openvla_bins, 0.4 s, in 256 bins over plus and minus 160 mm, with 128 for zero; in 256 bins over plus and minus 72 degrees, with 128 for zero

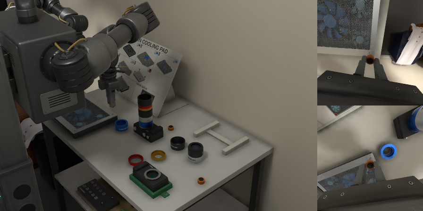R -204 -14 1693, 3 87 50, 49 43 -76, 23. L -371 -113 1876, 2 86 50, -51 -42 75, 23. Base. Camera 929, -3 -87 -50

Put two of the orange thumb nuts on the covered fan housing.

129 136 133 128 119 123 0 129 136 133 128 126 127 1 128 128 128
